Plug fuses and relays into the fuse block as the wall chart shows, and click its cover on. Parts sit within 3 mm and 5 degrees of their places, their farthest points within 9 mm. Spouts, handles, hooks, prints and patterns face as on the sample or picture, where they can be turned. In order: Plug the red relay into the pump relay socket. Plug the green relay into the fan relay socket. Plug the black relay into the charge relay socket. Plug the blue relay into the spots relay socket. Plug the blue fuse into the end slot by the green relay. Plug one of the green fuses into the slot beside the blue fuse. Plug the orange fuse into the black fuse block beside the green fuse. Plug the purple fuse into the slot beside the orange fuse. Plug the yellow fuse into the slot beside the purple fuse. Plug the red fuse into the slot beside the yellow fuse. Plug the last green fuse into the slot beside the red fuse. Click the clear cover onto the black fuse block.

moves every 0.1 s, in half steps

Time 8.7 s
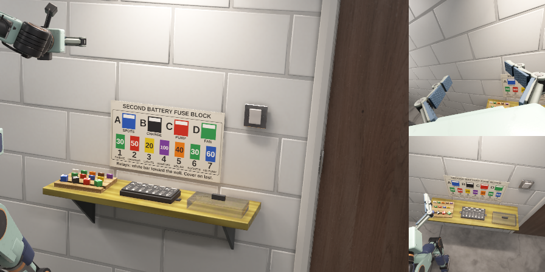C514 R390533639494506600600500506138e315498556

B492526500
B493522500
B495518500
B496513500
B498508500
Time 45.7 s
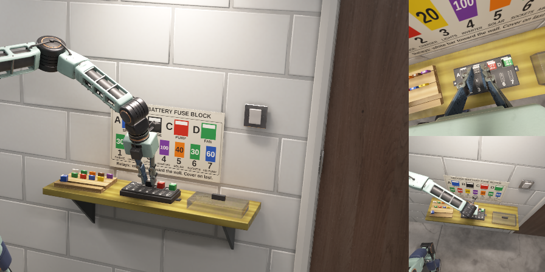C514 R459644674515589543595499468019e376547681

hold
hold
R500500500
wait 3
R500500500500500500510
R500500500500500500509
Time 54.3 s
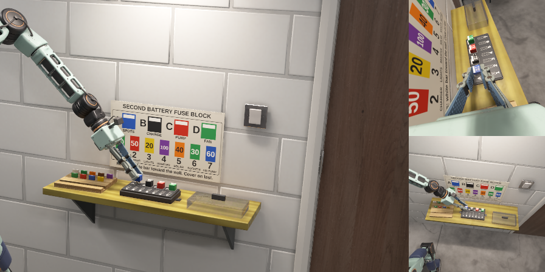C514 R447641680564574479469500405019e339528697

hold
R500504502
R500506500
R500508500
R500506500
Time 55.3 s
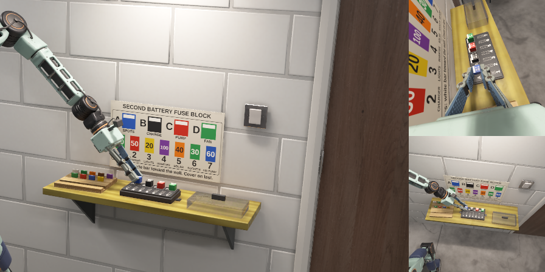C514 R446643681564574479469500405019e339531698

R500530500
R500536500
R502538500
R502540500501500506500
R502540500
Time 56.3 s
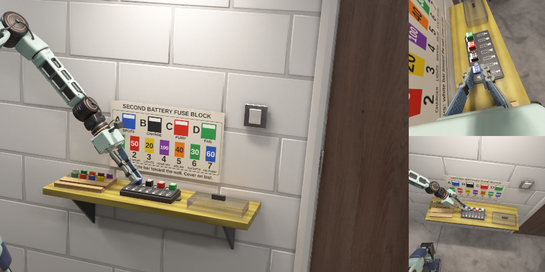C514 R446645681563574479469499405019e339531698

hold
R500494500
hold
R500500500500500500500
hold
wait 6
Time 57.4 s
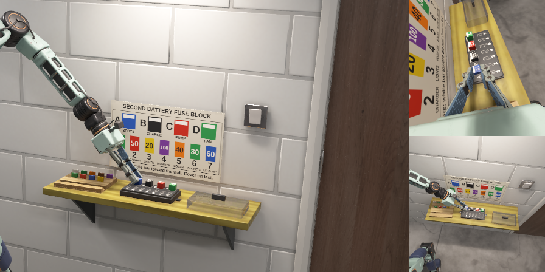C514 R447645681563575479469499405019e340530697

R500500500500500500510
R500500500500500500509
hold
hold
hold
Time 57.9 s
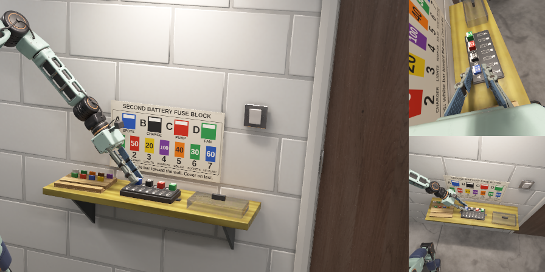C514 R447645681563575479469499405029e340530697

R500490500
R500472500500500498486
R494462501
R483460504
R460458514500498498500
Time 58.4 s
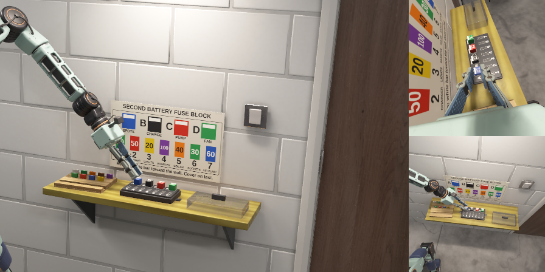C514 R446639681563574479469500405014e338526696

R425458522500496496500
R407490526498496496500
R405504528496496496500
R397502527
R399498525498498496500
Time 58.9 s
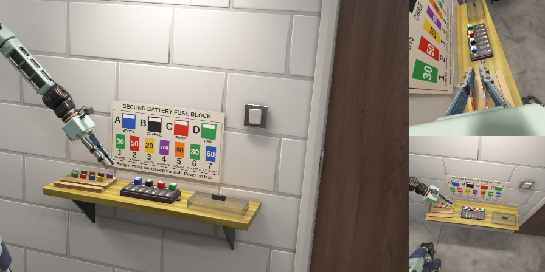C514 R419635688567572481472500404015e312524699

R413508523498496498500
R432520519498496498500
R457530511
R479534506
R494526501
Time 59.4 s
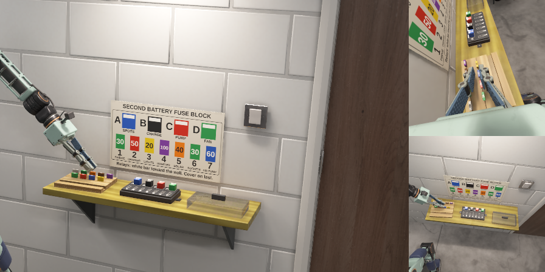C514 R406642692569570482474500403015e296530699

hold
hold
R500500500
R500510500
R500520500
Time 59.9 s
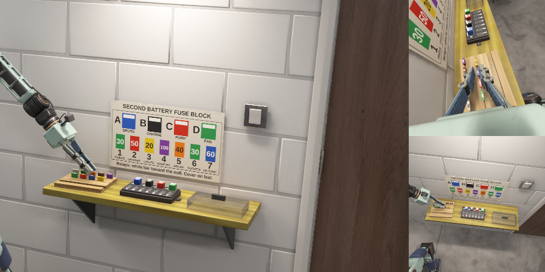C514 R406644692568571482474500403015e296531700

R500524500
R500520500
R500512500
hold
hold
R500500500500500500485
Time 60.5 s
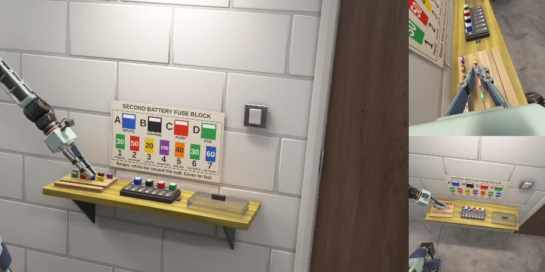C514 R406647692568571482474500403015e296535701

hold
hold
hold
hold
hold
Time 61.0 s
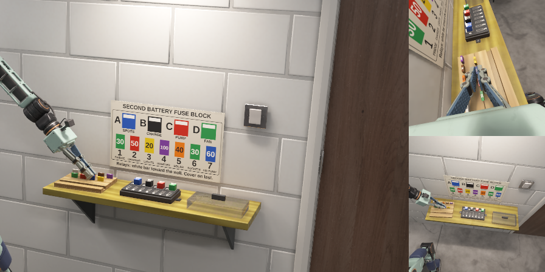C514 R406647692568571482474500403005e296535701

hold
hold
R500486500
R500470500
R500448500
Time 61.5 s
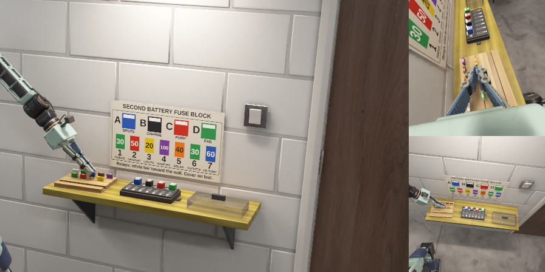C514 R406643692568571482474500403005e296532700

R506434499500496500500
R529444489500484500500
R553464477500472498500
R563486473500464498500
R563496473500462500500e561500511
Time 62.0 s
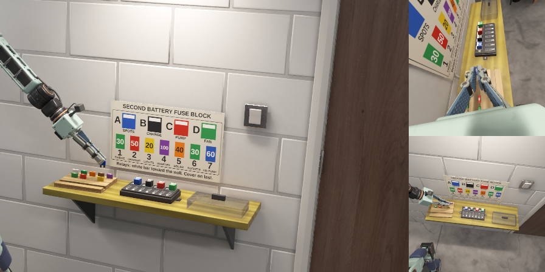C514 R417632687571571497497500400005e302523697

R563500471498462500500e579504510
R563498471500460500500
R561500472500460500500
R563500471500462500500
R563500471502462500500
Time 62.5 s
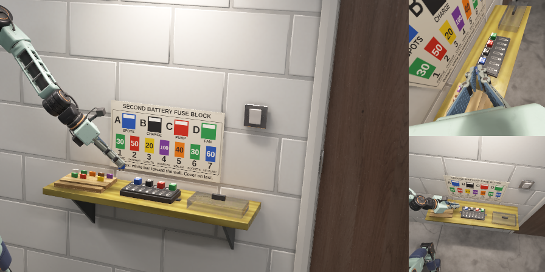C514 R434632679567571522532499405005e327525699

R563500473502460500500
R561500472500462500500
R561498472500462500500
R561500472500462500500
R563500471502462500500
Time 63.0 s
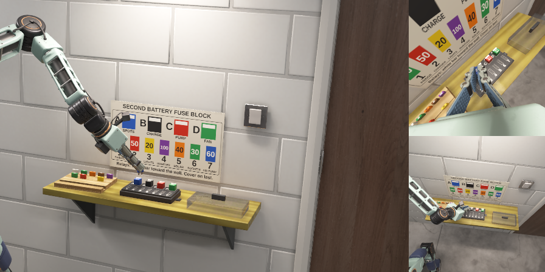C514 R451633671554571545564499424005e357532691

R563498471502462500500
R561500470500462500500
R559500470500462498500
R559500470500462498500
R558498470500464500500
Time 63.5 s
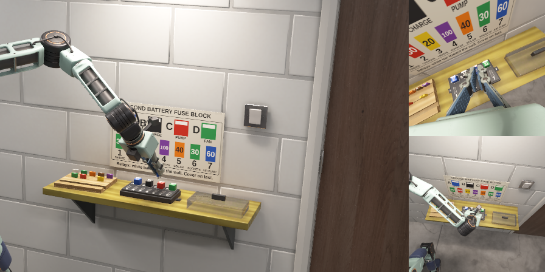C514 R468633663533572561588500452005e383542673

R551500475500470500500
R540508480502476498500
R530518487502482498500
R515528494
R506532499500498498500
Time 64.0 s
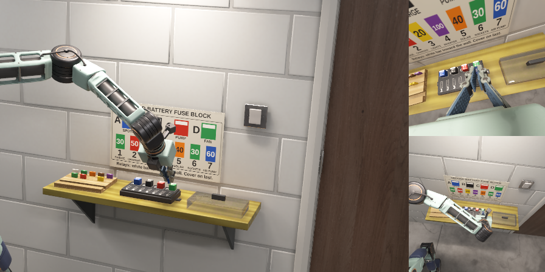C514 R476637658522571566595500468005e394551659

R502530500
R502526500
R500516500
R500506500
hold
hold
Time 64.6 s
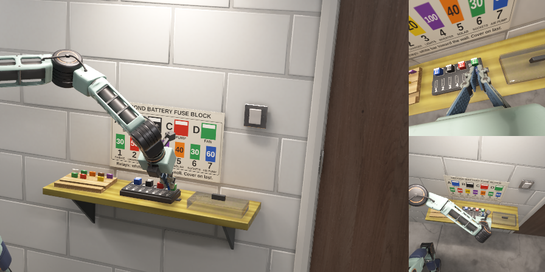C514 R477642658523571566595499468005e395555658

R500502500
R498504500
R498506500
R500506500
R500506500
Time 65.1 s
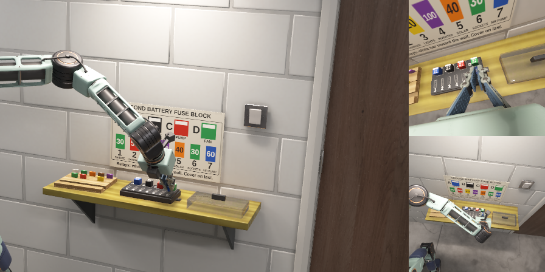C514 R476643659523571566595499468005e395555658

R500508500
R500514500
R500520500
R500532500498500502500
R500536500
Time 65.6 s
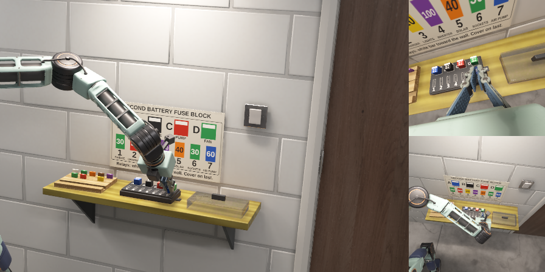C514 R476645658523570567595499469005e396557657

R500542500
R500542500
R500546500
hold
R500534502
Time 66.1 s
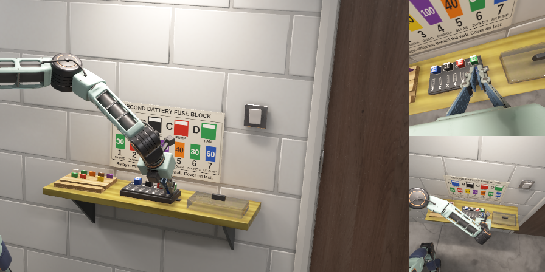C514 R476645658523570568595499469005e396558656

R500518502
R500516502
hold
hold
R500504500
R500494500
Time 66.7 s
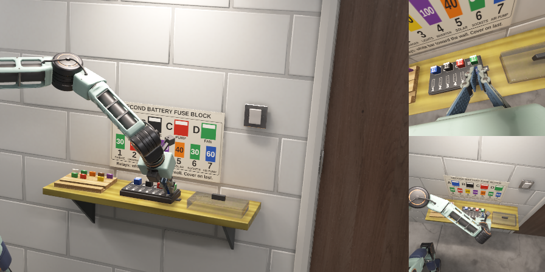C514 R476645658523571567595499469005e396557657

R500492500
hold
hold
R498498500
hold
hold
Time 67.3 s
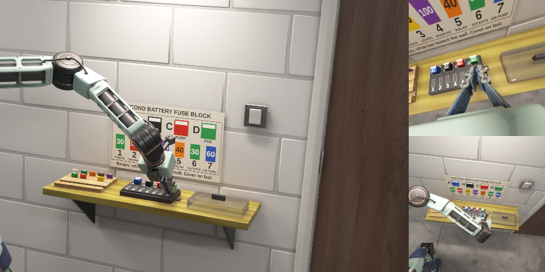C514 R476645658522572566595499468005e395557658

hold
R500500500500500500500
hold
hold
hold
R500500500500500500510
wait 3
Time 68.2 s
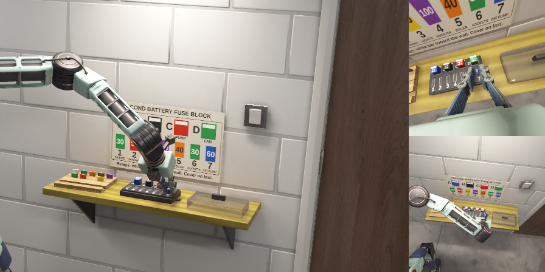C514 R476645659522572566595499469016e395557657

R498496500
R498480500
R498464500
R494458503500504500500
R485462510502510500500
